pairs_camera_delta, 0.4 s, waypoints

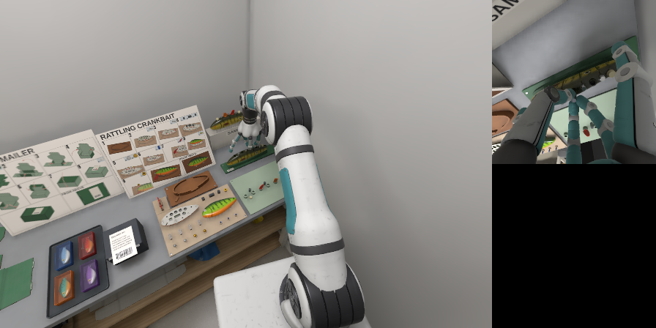R 16 -91 1032, 0 66 76, 63 59 -51, 5, tips 0 -10 146, 90 -30 145, 6 8 146, -7 9 146, -89 -29 145. Base. Camera 814, 0 -65 -76

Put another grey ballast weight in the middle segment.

position x=+0 y=+3 z=+2 rotation rx=+0.3 ry=+0.1 rz=-0.2 grip=-5 thumb thumb_x=+0 thumb_y=+9 thumb_z=-5 index index_x=+0 index_y=+0 index_z=+0 middle middle_x=-6 middle_y=-7 middle_z=-4 ring ring_x=+6 ring_y=-7 ring_z=-4 little little_x=+0 little_y=+0 little_z=+0 | base forward=+0 left=+0 turn_left=+0.0
